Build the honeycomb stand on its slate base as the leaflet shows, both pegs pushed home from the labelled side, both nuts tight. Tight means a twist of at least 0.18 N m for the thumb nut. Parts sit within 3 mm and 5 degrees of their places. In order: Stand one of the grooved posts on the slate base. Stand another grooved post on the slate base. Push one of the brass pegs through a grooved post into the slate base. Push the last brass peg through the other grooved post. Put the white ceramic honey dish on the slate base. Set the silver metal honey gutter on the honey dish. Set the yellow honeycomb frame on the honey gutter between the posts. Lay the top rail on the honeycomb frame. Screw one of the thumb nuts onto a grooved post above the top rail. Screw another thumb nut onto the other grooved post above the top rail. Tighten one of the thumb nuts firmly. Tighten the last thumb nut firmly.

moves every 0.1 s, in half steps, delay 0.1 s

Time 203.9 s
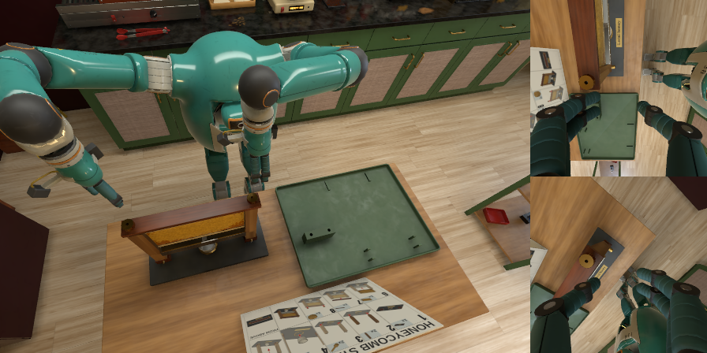C558 R419630321501600500417501556050t500466645i512533647m488533646e373594376 L501631344500600499479501598050t500534645i512467646m488466646e556592392

R480492522 L505490531
R490496510
L502498504
L500500500
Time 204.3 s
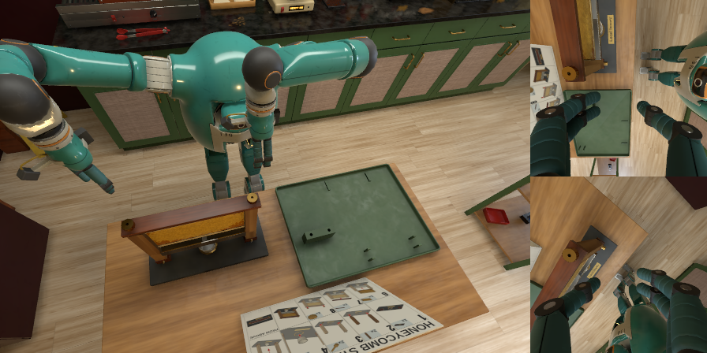C558 R414628326501600501417501556050t500466645i512533647m488533646e369595380 L502629351500600500480500598050t500534645i512467646m488466646e560590395

L500500500
hold
hold
hold
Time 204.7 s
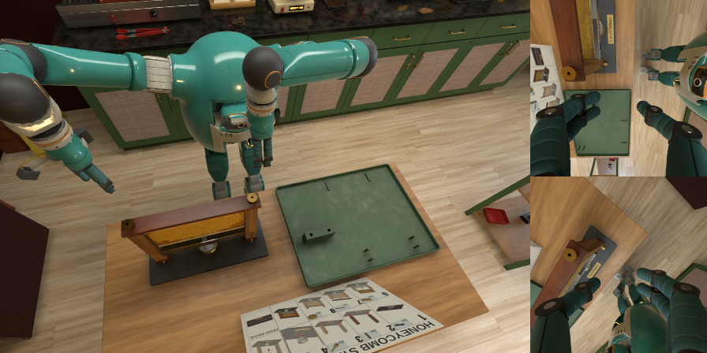C558 R414628327501600501417501556050t500466645i512533647m488533646e369595380 L502629351500600500479500598050t500534645i512467646m488466646e560590395

hold
hold
hold
hold
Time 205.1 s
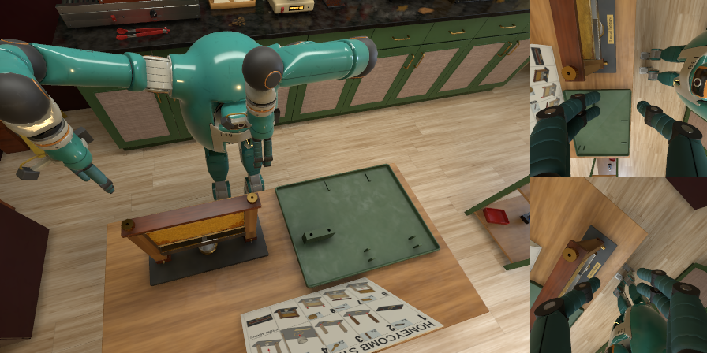C558 R414628327501600501417500556050t500466645i512533647m488533646e369595380 L502629351500600500479500598050t500534645i512467646m488466646e560590395

done
